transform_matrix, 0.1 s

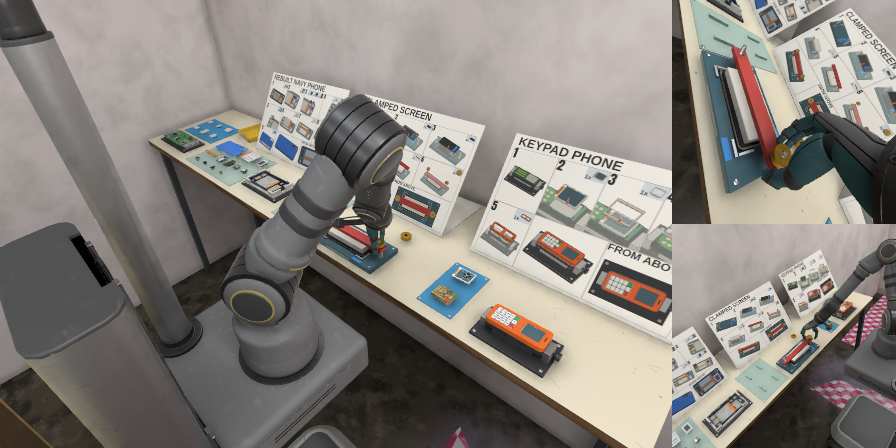R 420 102 61, -1 -2 -100, 84 54 -2, 37, tips 13 14 104, 20 64 105, 5 65 105. Base. Camera -132 -418 680, 51 62 -59, 72 -68 -9
matrix: -0.543 0.840 -0.008 0.420 0.840 0.542 -0.016 0.102 -0.009 -0.015 -1.000 0.061; gripper: 0.037; thumb: 0.013 0.014 0.104; index: 0.020 0.064 0.105; middle: 0.005 0.065 0.105
base: 0.000 0.000 0.000

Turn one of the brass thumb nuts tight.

matrix: -0.848 0.530 0.001 0.425 0.530 0.848 0.008 0.103 0.004 0.007 -1.000 0.064; gripper: 0.038
